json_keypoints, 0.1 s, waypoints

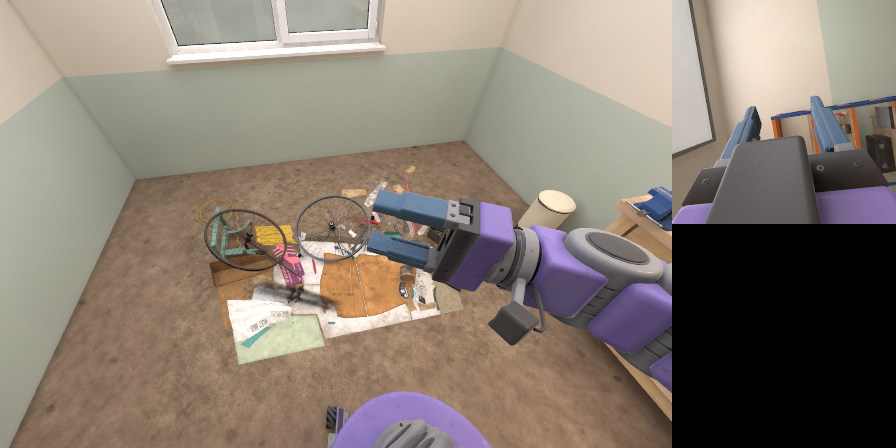R 265 109 643, 26 97 0, 0 0 -100, 63. Base. Head 5 48. Camera 51 145 878, 66 6 -74, 9 -100 0
{"arm": {"points": [233.3, -6.6, 642.8, 264.7, 109.2, 684.1, 264.7, 109.2, 601.6]}, "base": [0.0, 0.0, 0.000], "head": [0.087, 0.839]}

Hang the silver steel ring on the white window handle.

{"arm": {"points": [232.9, -6.7, 643.0, 263.7, 109.2, 684.4, 263.9, 109.2, 601.8]}, "base": [-57.6, -110.6, -0.128], "head": [0.093, 0.839]}
